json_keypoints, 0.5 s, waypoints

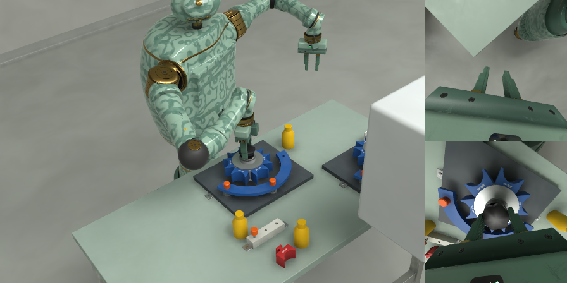R 312 -147 100, 2 0 -100, -24 97 0, 49. L 335 404 150, 0 -1 -100, -97 -24 0, 30. Base. Camera 1029 -1441 1244, -44 67 -59, 86 50 -8
{"right": {"points": [309.9, -147.2, 219.5, 320.2, -180.8, 99.7, 303.5, -113.5, 99.4]}, "left": {"points": [335.2, 406.1, 269.8, 311.1, 398.4, 149.9, 359.9, 410.4, 149.8]}, "base": [0.0, 0.0, 0.000]}

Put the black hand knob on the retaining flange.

{"right": {"points": [311.9, -147.4, 219.0, 289.5, -166.9, 99.0, 334.8, -128.3, 99.1]}, "left": {"points": [335.3, 405.7, 270.0, 311.2, 398.1, 150.1, 360.1, 410.1, 150.0]}}
